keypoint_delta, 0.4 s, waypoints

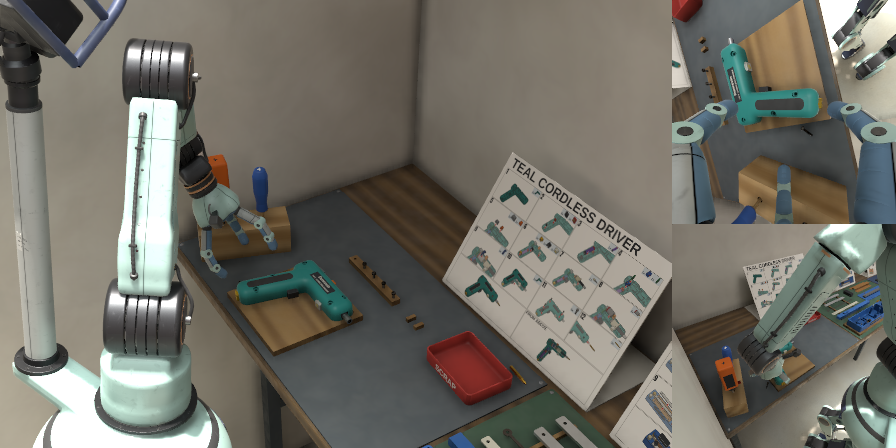R -179 1161 1478, 47 87 -15, -83 49 27, 109, tips 0 -65 147, 54 31 147, -53 30 147. Base. Camera 1263, 0 59 80, 100 0 0

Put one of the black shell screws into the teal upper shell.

R500500500476514508523485492t500511500i485491500m516491498 B500500500
